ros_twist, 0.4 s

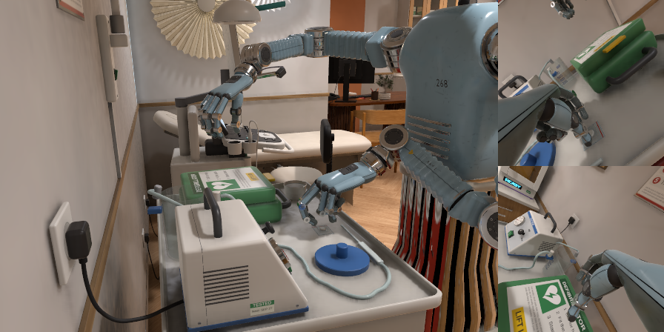R 529 -219 1100, 0 1 -100, 77 64 1, 60, tips 16 51 128, 25 127 127, 6 128 127, -11 128 123, -27 130 106. L 336 -38 903, 3 -3 -100, -100 6 -3, 33, tips 16 -65 128, 26 -114 128, 7 -114 127, -9 -63 72, -20 -61 62. Camera 708 784 1297, -22 -94 -28, -97 23 -3

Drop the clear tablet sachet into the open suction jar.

right_twist: {linear: {x: 0.000, y: 0.000, z: 0.000}, angular: {x: 0.00, y: 0.00, z: 0.00}}
right_gripper: {position: 0.060}
right_thumb: {thumb_x: 0.000, thumb_y: 0.000, thumb_z: 0.000}
right_index: {index_x: 0.000, index_y: 0.000, index_z: 0.000}
right_middle: {middle_x: 0.000, middle_y: 0.000, middle_z: 0.000}
right_ring: {ring_x: 0.000, ring_y: 0.000, ring_z: 0.000}
right_little: {little_x: 0.000, little_y: 0.000, little_z: 0.000}
left_twist: {linear: {x: -0.002, y: 0.000, z: -0.045}, angular: {x: 0.00, y: 0.00, z: 0.00}}
left_gripper: {position: 0.033}
left_thumb: {thumb_x: -0.001, thumb_y: 0.002, thumb_z: -0.002}
left_index: {index_x: 0.000, index_y: 0.000, index_z: 0.000}
left_middle: {middle_x: 0.000, middle_y: 0.000, middle_z: 0.000}
left_ring: {ring_x: 0.000, ring_y: 0.000, ring_z: 0.000}
left_little: {little_x: 0.000, little_y: 0.000, little_z: 0.000}
